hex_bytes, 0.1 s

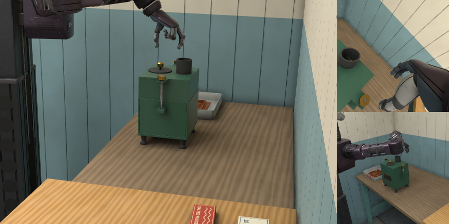R 7 306 1699, 0 100 0, 99 0 -13, 60, tips 12 3 104, 20 76 105, 6 75 105, -8 34 56, -18 33 50. Base. Camera 683, 1 30 95, 100 -3 0

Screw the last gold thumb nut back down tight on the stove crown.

done
